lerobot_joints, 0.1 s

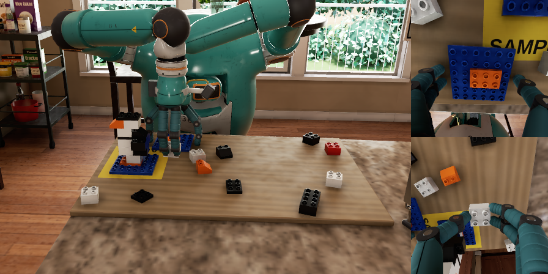R joints 122 43 -79 73 104 -95 64, 569 -63 99, 1 -1 -100, 99 -13 1, 26, tips 0 -21 144, 12 22 146, -12 22 146. L joints 137 31 -95 105 -66 70 -1, 361 -71 29, -1 0 -100, -12 -99 0, 107, tips 0 63 146, 12 -62 146, -12 -61 147. Torso joints 418. Base. Camera 1361 -25 438, -93 3 -38, 3 100 1
{"right_j1.pos": 122.4, "right_j2.pos": 43.0, "right_j3.pos": -78.7, "right_j4.pos": 72.5, "right_j5.pos": 103.9, "right_j6.pos": -95.2, "right_j7.pos": 64.1, "right_grip.pos": 20, "right_thumb_x.pos": 0.0, "right_thumb_y.pos": -20.7, "right_thumb_z.pos": 144.3, "right_index_x.pos": 11.5, "right_index_y.pos": 21.9, "right_index_z.pos": 146.4, "right_middle_x.pos": -11.5, "right_middle_y.pos": 22.0, "right_middle_z.pos": 146.3, "left_j1.pos": 136.8, "left_j2.pos": 31.5, "left_j3.pos": -94.5, "left_j4.pos": 105.4, "left_j5.pos": -66.4, "left_j6.pos": 69.7, "left_j7.pos": -1.1, "left_grip.pos": 85, "left_thumb_x.pos": 0.0, "left_thumb_y.pos": 62.7, "left_thumb_z.pos": 145.9, "left_index_x.pos": 11.5, "left_index_y.pos": -61.6, "left_index_z.pos": 146.4, "left_middle_x.pos": -11.5, "left_middle_y.pos": -60.8, "left_middle_z.pos": 147.2, "t1.pos": 417.8, "forward.pos": 0.0, "left.pos": 0.0, "turn_left.pos": 0.0}

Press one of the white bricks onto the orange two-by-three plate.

{"right_j1.pos": 122.4, "right_j2.pos": 43.0, "right_j3.pos": -78.7, "right_j4.pos": 72.5, "right_j5.pos": 103.9, "right_j6.pos": -95.2, "right_j7.pos": 64.1, "right_grip.pos": 8, "right_thumb_x.pos": 0.0, "right_thumb_y.pos": 1.9, "right_thumb_z.pos": 134.3, "right_index_x.pos": 11.5, "right_index_y.pos": 2.7, "right_index_z.pos": 140.0, "right_middle_x.pos": -11.5, "right_middle_y.pos": 3.2, "right_middle_z.pos": 139.7, "left_j1.pos": 136.8, "left_j2.pos": 31.5, "left_j3.pos": -94.5, "left_j4.pos": 105.3, "left_j5.pos": -66.3, "left_j6.pos": 69.8, "left_j7.pos": -1.2, "left_grip.pos": 86, "left_thumb_x.pos": 0.0, "left_thumb_y.pos": 63.1, "left_thumb_z.pos": 145.9, "left_index_x.pos": 11.5, "left_index_y.pos": -62.3, "left_index_z.pos": 146.3, "left_middle_x.pos": -11.5, "left_middle_y.pos": -61.0, "left_middle_z.pos": 147.1, "t1.pos": 417.8, "forward.pos": -0.1, "left.pos": 0.0, "turn_left.pos": 0.0}
